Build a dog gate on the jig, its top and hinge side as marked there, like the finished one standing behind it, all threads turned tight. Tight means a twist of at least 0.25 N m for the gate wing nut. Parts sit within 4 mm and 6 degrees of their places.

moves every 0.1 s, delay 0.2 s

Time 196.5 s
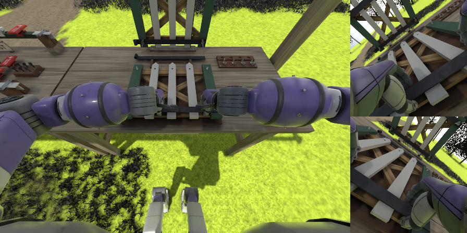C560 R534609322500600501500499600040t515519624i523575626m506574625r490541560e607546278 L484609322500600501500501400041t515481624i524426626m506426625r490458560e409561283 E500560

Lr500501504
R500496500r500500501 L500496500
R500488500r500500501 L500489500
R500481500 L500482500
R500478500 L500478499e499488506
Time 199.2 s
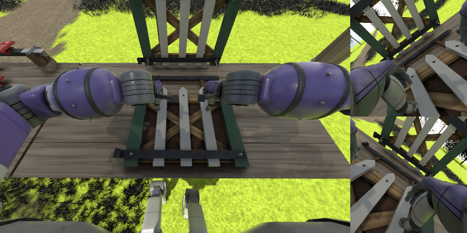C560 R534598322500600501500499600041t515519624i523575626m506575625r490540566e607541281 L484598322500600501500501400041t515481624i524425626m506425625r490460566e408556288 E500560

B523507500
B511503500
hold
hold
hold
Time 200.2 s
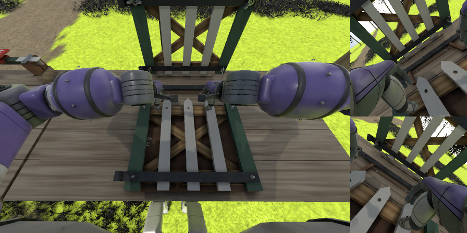C560 R534598322500600501500499600041t515519624i523575626m506575625r490540566e608541279 L484598322500600501500501400041t515481624i524425626m506425625r490460566e409556285 E500560

R509500524 L510500523
R516501538 L516500538
R520501548 L520501548
R523500555e497493506 L523501555e532494521
R524500558500499500500e493493510 L524501558500500500500e536491521
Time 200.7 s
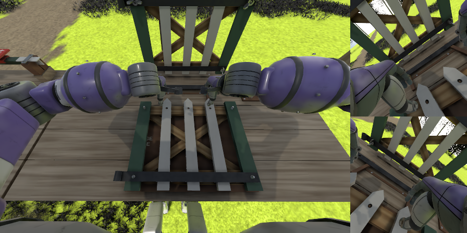C560 R540598337500600500500500600041t515519624i523575626m506575625r490540566e608540279 L490598336500600501500501400041t515481624i524425626m506425625r490460566e417556291 E500560

R524501559e489495512 L524500559e540492520
R523503557e486499515 L523503557e542494516
R519515545e485506514 L519515545e537500510
R513527532e485512511 L513528531
R507535516e488516507 L506535516
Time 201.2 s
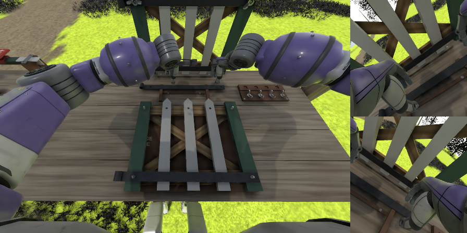C560 R551600363500600499499501600041t515519624i523575626m506575625r490540566e602539285 L501600363500600500500500400041t515481624i524425626m506425625r490460566e437552300 E500560

R502535505e491516503 L502535506500500500500
R500528500 L500527501
R499520499 L500520500
R499511499 L500511499
hold
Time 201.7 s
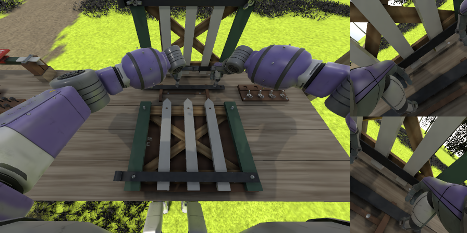C560 R553616370500600500499500600041t515519624i523575626m506575625r490540566e597546287 L503616370499600500500500400041t515481624i524425626m506425625r490460566e444558299 E500560

L499500500
hold
hold
hold
hold
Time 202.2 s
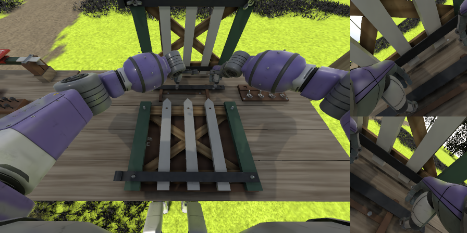C560 R553617370500600500499500600041t515519624i523575626m506575625r490540566e597546287 L503617369500600500500500400041t515481624i524425626m506425625r490460566e444559299 E500560

R501506500 L500507500501499499500
R502512499 L500513500
R501515499 L500515499
R500511500500501500500 L500511499
R500506500 L500506500
L500502500
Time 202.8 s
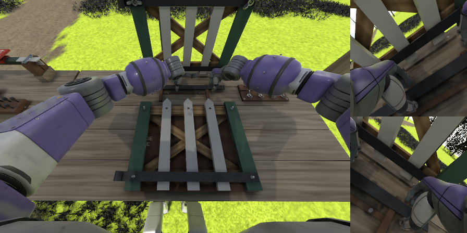C560 R554622369500600500500500600041t515519624i523575626m506575625r490540566e596549287 L503622369500600501501501400041t515481624i524425626m506425625r490460566e445561297 E500560

hold
hold
Rt500503500i500496500m500497500 Lt500497500i500503500m501503500
Rt500505500i500494500m500495500 Lt500495500i500506500m501505500
Ri500494500m500495500 Lt500495500m500505500
Rt499504500i500494500m500495500 Lt500495500i500506500m500505500
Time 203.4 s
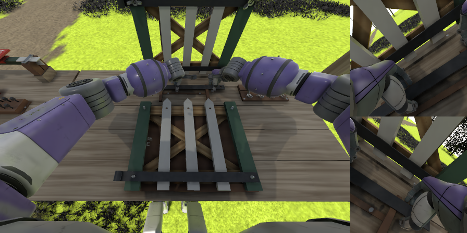C560 R554623369500600500500500600033t516522624i523570626m506571625r490540566e596549287 L503623369500600501501501400033t515477624i524429626m507429625r490460566e445562297 E500560

Rt499504500i500494500m500495500 Lt500496500i500506500m500505500
Rt500504500i500496500m500495500 Lt500501500i500506500m500505500
Rt500499500i500499499m500498500 Lt500498500i500502500m500501500
Rt501509498i500494498m500497498r500500499 Lt501489497i499505498m500503498r500500499
Rt501518495i499491497m500494497r500500497 Lt502479494i499508497m499506497r500500497
Rt502525492i498488496m499491496 Lt502475492i498511496m499509496
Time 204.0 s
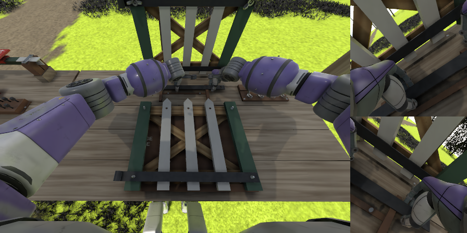C560 R554623369500600500500500600027t515524625i524565625m506566625r490540566e596549287 L503623369500600501501501400027t515476625i524434626m507434625r490460566e445562297 E500560

Rt502523493r500500497 Lt502477493r500500497
Ri498487496m499490496r500500497 Li498512496m500510496r500500497
Lr500500497
Rr500500497 Li499512497m500510497r500500497
hold
Rr500501497 Lt502477493r500499497
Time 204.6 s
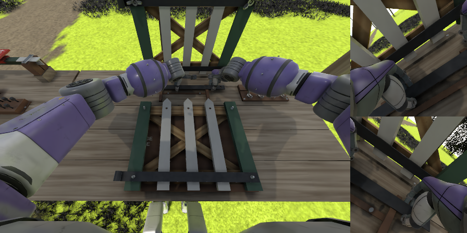C560 R554623369500600500500500600025t515526624i523565625m506565625r490540561e596549287 L503623369500600501501501400025t515474624i523434625m506434625r490460560e445562297 E500560

R501498500 L500498500
R501490500 L500489500
R500478500r500501499 L500478500r500499499
R500464500 L500463501
R500456498e510477499 L500453499e490479509
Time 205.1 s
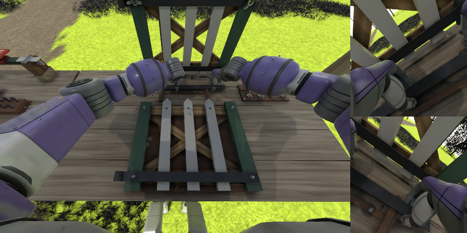C560 R554620369500600500500500600025t515526624i523565625m506565625r490541557e597547287 L503621369500600500501500400025t515474624i524434626m507434625r490459557e444560298 E500560

R500456490m500491497r500501499 L500452490m499510496r499499499e486479507
R500460479 L499458479e483484503
R500474465 L499473465e481494498
R500490454 L500489454e480503494
R500500448 L499499448e481508492
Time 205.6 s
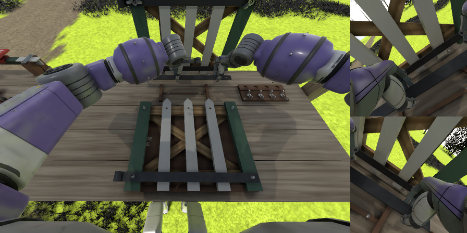C560 R554599363500600501500499600025t515526624i523565625m506565625r490543556e606537282 L503599363501600501501501400025t515474624i524434626m506434625r489457556e436552300 E500560

R500501448 L499500448e485508492
R500501447 L499500448e488509493
R500502449 L499501449e491509493
R500505456 L499503457e494509494
R500508466 L500507466e497509494
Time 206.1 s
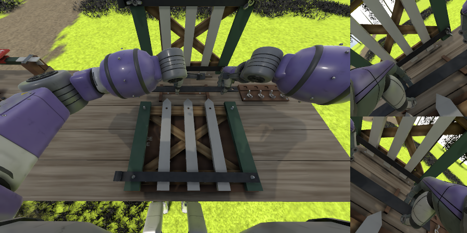C560 R554598337500600501500499600025t515526624i523565625m506565625r490543556e616536268 L503598337501600501501501400025t515474624i524434626m506434625r489457555e428557295 E500560

R500513479 L500512479e499509495
R500513491 L500512491e499507496
R500510497 L500508498e499504498
L499502500e499501500
Le499499500
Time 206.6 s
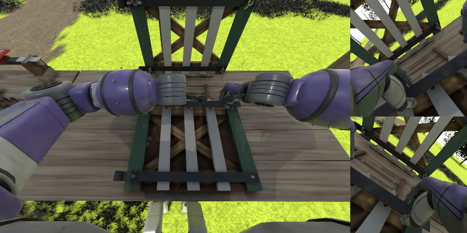C560 R554603324500600500500500600025t515526624i523565625m506565625r490543556e619538264 L503603324500600501501501400025t515474624i524434626m506434625r489457555e427561293 E500560

hold
hold
R501501499t501522493
hold
hold
